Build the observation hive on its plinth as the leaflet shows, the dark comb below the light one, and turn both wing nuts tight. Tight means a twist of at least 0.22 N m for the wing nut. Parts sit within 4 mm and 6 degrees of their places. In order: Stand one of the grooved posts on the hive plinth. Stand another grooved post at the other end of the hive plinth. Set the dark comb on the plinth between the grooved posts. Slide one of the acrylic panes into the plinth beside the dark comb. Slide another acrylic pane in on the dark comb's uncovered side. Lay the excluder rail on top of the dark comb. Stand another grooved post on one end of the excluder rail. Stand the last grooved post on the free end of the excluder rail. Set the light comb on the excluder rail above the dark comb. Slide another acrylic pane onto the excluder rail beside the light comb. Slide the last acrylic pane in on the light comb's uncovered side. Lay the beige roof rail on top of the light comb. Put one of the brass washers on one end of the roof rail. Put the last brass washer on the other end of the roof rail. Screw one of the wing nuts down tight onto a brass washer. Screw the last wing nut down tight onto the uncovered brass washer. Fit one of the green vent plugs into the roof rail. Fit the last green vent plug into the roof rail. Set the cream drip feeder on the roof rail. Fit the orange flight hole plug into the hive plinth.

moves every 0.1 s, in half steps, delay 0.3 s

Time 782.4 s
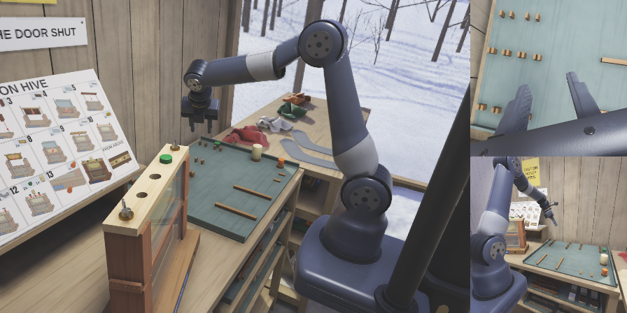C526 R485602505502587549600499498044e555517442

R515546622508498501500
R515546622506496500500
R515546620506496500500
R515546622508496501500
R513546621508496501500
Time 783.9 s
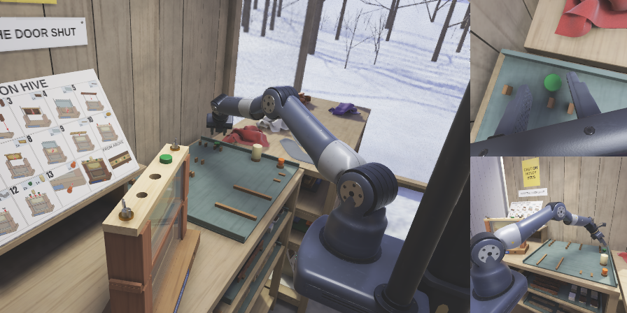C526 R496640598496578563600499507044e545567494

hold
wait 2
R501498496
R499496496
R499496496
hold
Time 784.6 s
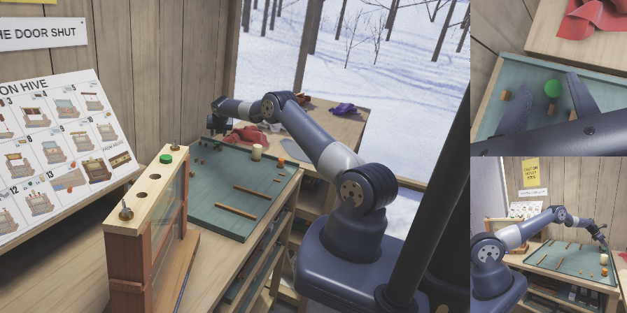C526 R496642599496577563600500507044e545572496

hold
R501514503
R501530504
R501544509
R500546511
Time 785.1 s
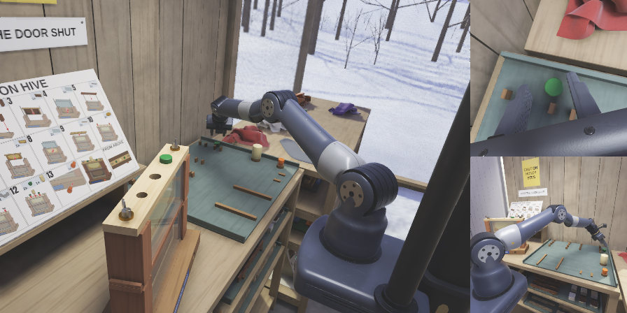C526 R496642599496577564600500507044e545571495

R502538507
R501522504
R502508501
hold
hold
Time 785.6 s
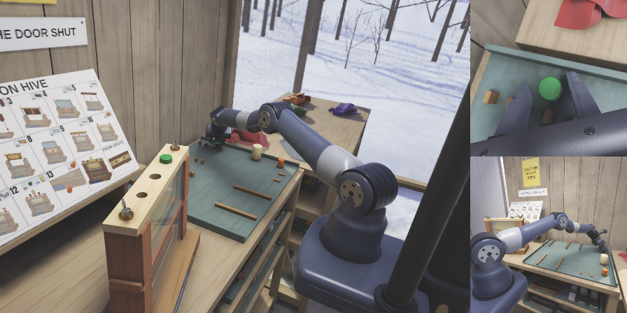C526 R495653601496577563600499507044e544581498

hold
R501498498500500500460
R501498498500500500460
R501498498500500500461
hold
hold
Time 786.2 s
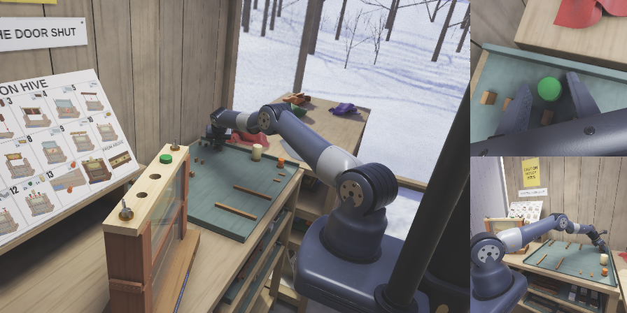C526 R496654601496577563600500507040e544582498

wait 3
R501480498
R501456498500496500500
R500424494500490500500
R501404484500484500500
R501392460500476500500
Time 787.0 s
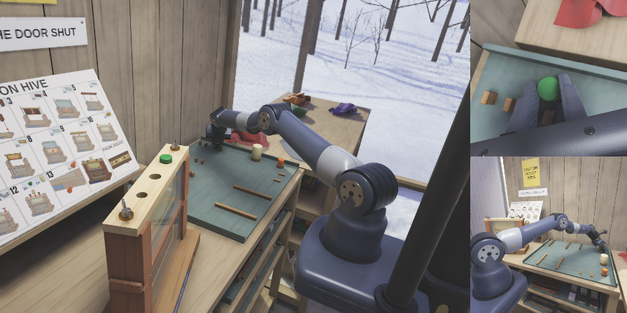C526 R495653601496577563600499507027e544581498

R503396437500472500500
R502404416500470500500
R503418401498470499500
R504432391498470499500
R505440383498470499500
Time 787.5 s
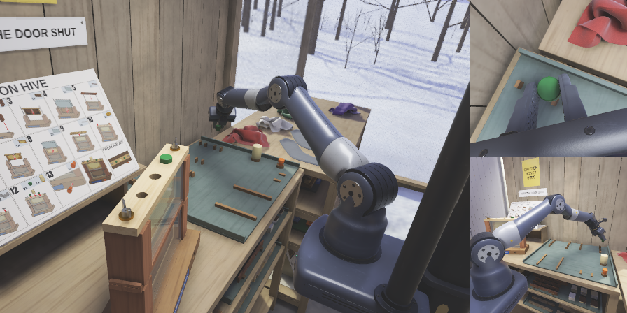C526 R495628594484577562597500525027e550555491

R505446381498470499500
R505450381498470499500
R506450379498470499500
R504450379498468499500
R504450379498468499500
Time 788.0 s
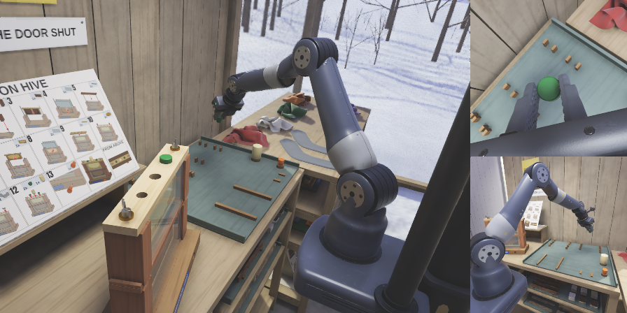C526 R496609564468577555586499551027e560527471

R505450377497470501500
R504450379497470501500
R506450379498468499500
R504452379500470500500
R502452378500468500500
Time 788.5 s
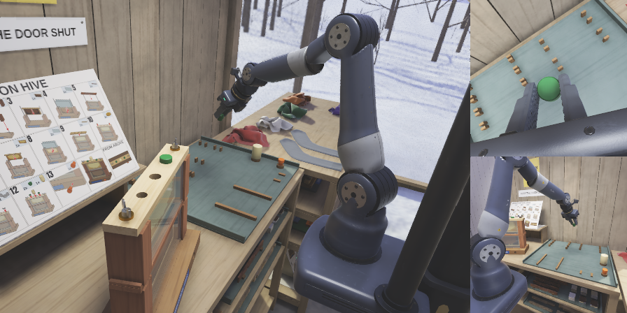C526 R498595531453577544568500573027e574512448

R500454377498468499500
R497458376498466499500
R491464374498464499500
R485468372498462499500
R480472370498460499500
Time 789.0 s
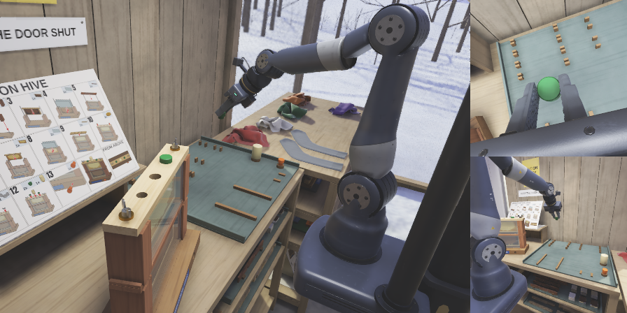C526 R499582498443577529544500590027e590506428

R474476368498460499500
R467484370498458499500
R463490370498456499500
R460494372498456499500
R459496374498456499500
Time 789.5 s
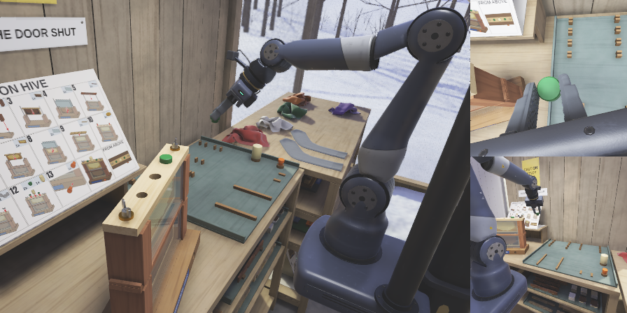C526 R495574463437577508511499599027e603506419

R458496373498456499500
R458496373498456499500
R458496373498456499500
R459498374498456499500
R460498372498456499500
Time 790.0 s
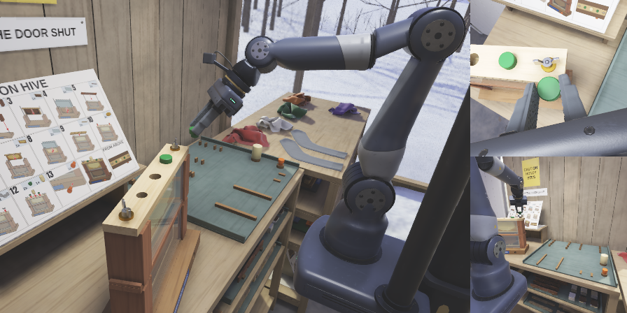C526 R485572428440578482471499596027e601506423

R461498374497456501500
R464500384497458501500
R468502398500464500500
R476506422500472500500
R487512453498480499500
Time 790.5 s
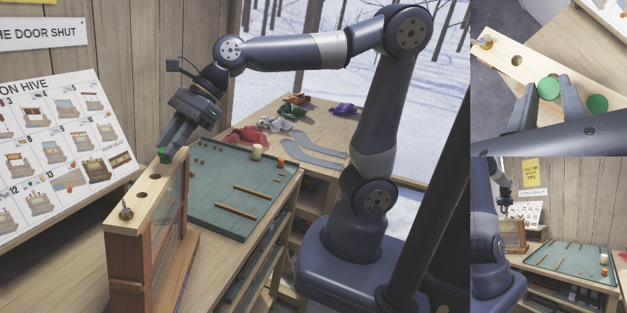C526 R474572393452578459435500576027e584506423

R494518481498490499500
R500522494
R503516499499498502500
hold
hold
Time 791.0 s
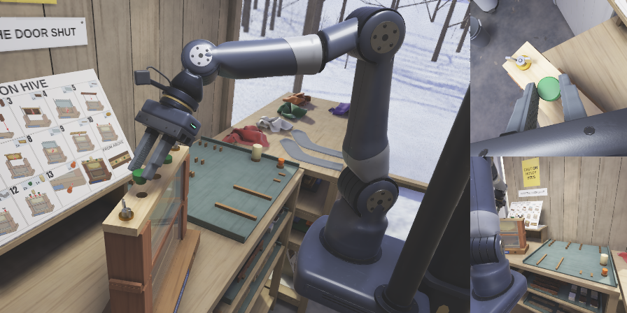C526 R468575376463578449420501560027e571509420

R501498503
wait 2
R503500503
R502500505
R502498505
hold
